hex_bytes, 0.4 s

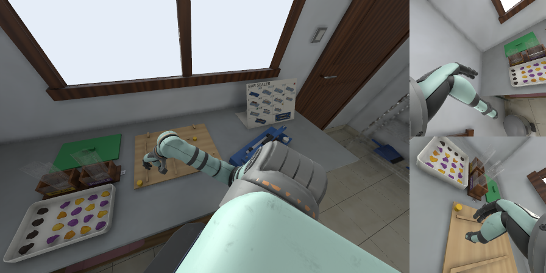R -198 537 318, 1 100 0, -97 1 24, 35, tips 12 16 105, 20 63 105, 5 63 105. L -492 106 -113, 0 100 0, 79 0 -62, 81, tips 13 10 103, 18 -89 104, 3 -90 105. Base. Head -52 44. Camera 1450, 3 72 70, 100 -4 0

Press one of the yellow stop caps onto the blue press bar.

A18B4893E7FD7F86F79158008008008008008008008008007FA7FD7FF800800800000800800800800800800800800800800800800800800
